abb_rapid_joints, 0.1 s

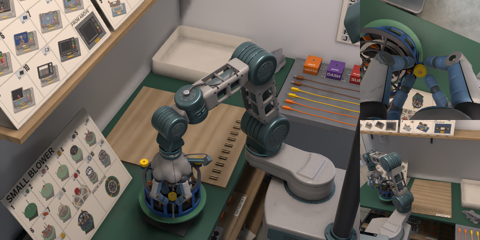R joints 12 -71 7 101 0 71 -5, 406 266 1039, 0 0 -100, 45 89 0, 36, tips 0 -28 157, 28 0 157, 0 27 157, -27 0 157. Torso joints 591. Base. Camera -26 1258 2218, 29 -71 -64, -93 -36 -2
MoveAbsJ [12.4,-71.1,7.5,101.1,0.1,71.2,-4.6], vmax, fine, tool0;
g_MoveTo 35.5;
Set_thumb [0.0,-27.5,156.9];
Set_index [27.5,0.0,157.0];
Set_middle [0.0,27.0,157.1];
Set_ring [-27.2,0.0,157.3];
Set_torso [590.9];
Set_base [0.0,0.0,0.0];

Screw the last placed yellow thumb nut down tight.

MoveAbsJ [13.2,-71.9,8.0,100.5,-0.2,71.4,-30.4], vmax, fine, tool0;
g_MoveTo 35.9;
Set_thumb [0.0,-27.6,156.9];
Set_index [27.7,0.0,156.9];
Set_middle [0.0,27.4,156.4];
Set_ring [-27.9,0.0,156.6];
